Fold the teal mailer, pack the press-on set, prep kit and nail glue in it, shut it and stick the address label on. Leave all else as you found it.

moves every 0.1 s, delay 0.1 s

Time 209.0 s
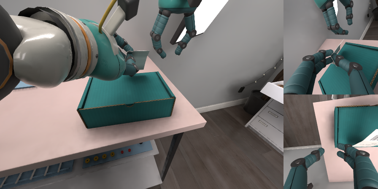C538 R519523330501600506402502481032t500475645i512524647m488524647e581481285 L490522314523533592567563461000t500509645i512499644m488499645e449549209 E500538

R485501497494501499500e482488506 L501515496
R483504497494500499500e481493505 L501515493498500500500
R480505497495500499500 L501514491
R479508496496500499500 L502514491498500499500
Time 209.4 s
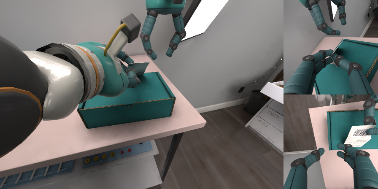C538 R512524328503600497402502481032t500475645i512524647m488524647e573477287 L490529312522534591568562460000t500509645i512499644m488499645e448549204 E500538

R476510496 L502515491497500499500
R474512496499500500500 L502515492497500500500
R472514495 L501513494497500500500
R472515495 L500510497
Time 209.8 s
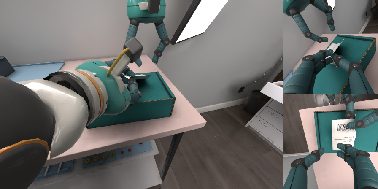C538 R502529326503600493402502481032t500475645i512524647m488524647e563478288 L491535308522538590568560458000t500509645i512499644m488499645e447549198 E500538

R477517496 L500506498
R484518497
R492520498
R498519500
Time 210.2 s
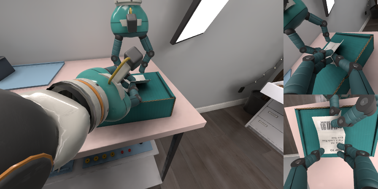C538 R493536324503600493402502481032t500475645i512524647m488524647e554482287 L491537307522539590569559457000t500509645i512499644m488499645e447549196 E500538

R500512500
hold
R501504500
hold
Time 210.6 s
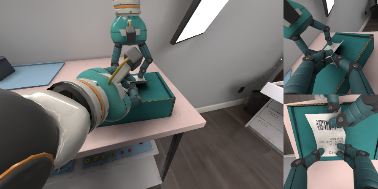C538 R492540324503600494402502481031t500475645i512524647m488522646e554484287 L491537307522539590568559457000t500509645i512499644m488499645e447549196 E500538

Rm500503501
R502504501m500504502
R502505501 Lt500493497i500506497m500507496
Rm500505502 Lt500492497i500507497m500508496
R502506500 Lt500491496i500508496m500509495
Rm500505503
Rm500506503 Lt500492497i500507496
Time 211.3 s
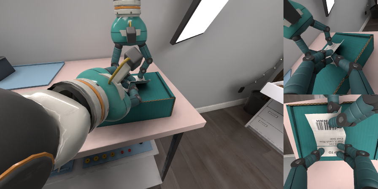C538 R492540324502600494402501481031t500475645i512524647m488522645e554484287 L491537307522539590568559457000t500509645i512499644m488499645e447549197 E500538

Lt500491496i500508496
Rm500507503
Lm500510495
hold
Rm500508504
hold
Rm500509504 Lt500494497i500506496m500507496
Lt500498499i500502499m500503499
Lt500501500i500499500m500499500
Rm500510504 Lt500502500i500498500m500498500
Lt500504500i500497500m500496500
Lt500505500i500496500m500496500
Rm500511504 Lt500509500i500491501m500489501
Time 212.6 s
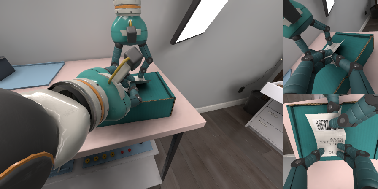C538 R492540325502600494402501481031t500475645i512524647m488522646e554484287 L491537307522539590568559457000t500510645i512496644m488496645e447549197 E500538

Lt500510501i500491502m500490501
R501506500 Lt500511501i500492502m500492501
Rm500512503 Lt500510502
Lt500501501i500497501
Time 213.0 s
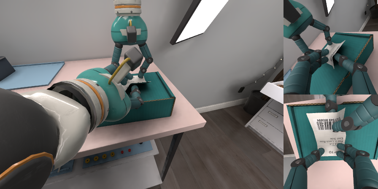C538 R492539325502600494402501481031t500475645i512524647m488522647e554484287 L491537307522539589568559457015t500519645i512487646m488486646e447549197 E500538

Rm500512503 L500500499t500496500
Rm500512503 L501500496m500499500
L501500493
Rm500513503 L501500491
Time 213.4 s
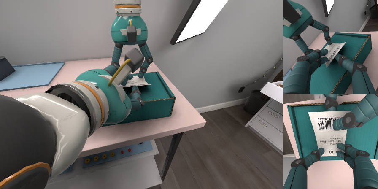C538 R492539325502600494402501481031t500475645i512524647m488523647e554484287 L491537306522539590568559457015t500517646i512485647m488485646e447549195 E500538

L502499486
L503497484e494499490
L502498489
L500500497
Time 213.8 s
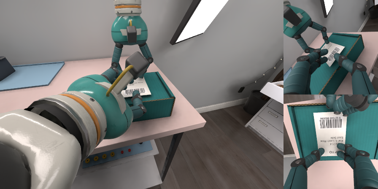C538 R493540325502600494402501481031t500475645i512524647m488524647e554484287 L492536300522538590568559457015t500517646i512485647m488485646e447548191 E500538

hold
R500507500
Rm500513503
hold
hold
L500501502
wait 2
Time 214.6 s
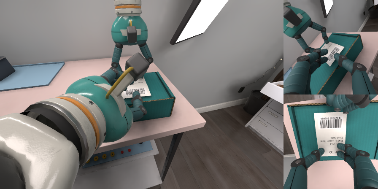C538 R493540325502600494402501481031t500475645i512524647m488524647e554484287 L492536300522539590568559457015t500517646i512485647m488485646e446548190 E500538

hold
R500501500 L486492506503495499500t500508500i500491500m500491500
R500496500 L472484511507489498500t500516500i500483500m500483500e502499495
R499493501500500499500m500512502 L463483513508486498500t500521500i500479500m500479500e500500497
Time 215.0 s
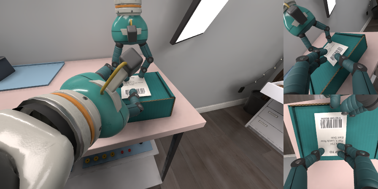C538 R493539325502600494402501481033t500475645i512524647m488528648e554484287 L488534301518536592571560463022t500521646i512481647m488481646e446548190 E500538

R499492502502500500500m500504500 L459486514507485499500t500515500i500484500e496501502
R499495504504500500500m500492498 L455489515505484500500e498501505
R500497506505500501500m500489498 L452490515504483500500e503500506
R500501506505500501500m500490498 L451495514502484500500
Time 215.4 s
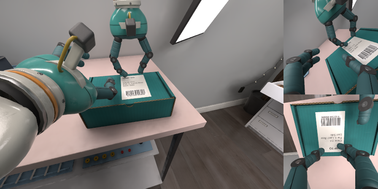C538 R492536326503600498402502481035t500475645i512524647m488531648e555482287 L469528307497526596577562485057t500538646i512463647m488463646e446548191 E500538

R500502506506500501500 L450498514500485500500
R499503506505499501500 L449499513499486500500
R500507504503499501500 L449502511497487499500
R500511502502500500500 L450504510496489499500
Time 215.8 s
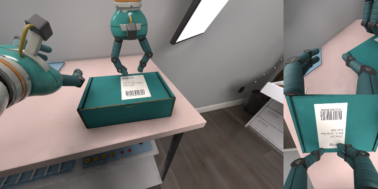C538 R492537329501600506402502481032t500475645i512524647m488524647e556483287 L447527313477527594579561502059t500538646i512463647m488463646e447549195 E500538

R500512501 L455505509496491499500
R500506500 L472503506498494500500
R501500499
R502494494
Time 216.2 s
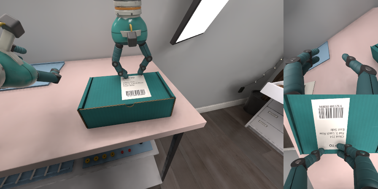C538 R492539329501600507402502481031t500475645i512523646m488524647e557484287 L431528315467531589579561509059t500538646i512463647m488463646e444549200 E500538

R502489487
R504491479
R505498473
R505504475
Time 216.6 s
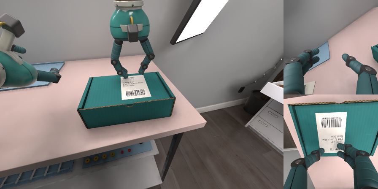C538 R493536322501600508402502481032t500475645i512524647m488524647e560484287 L432528315467530589579561509059t500538646i512463647m488463646e444549200 E500538

R503507481 L500501500
R502511490499500500500
R501512496
R500506499
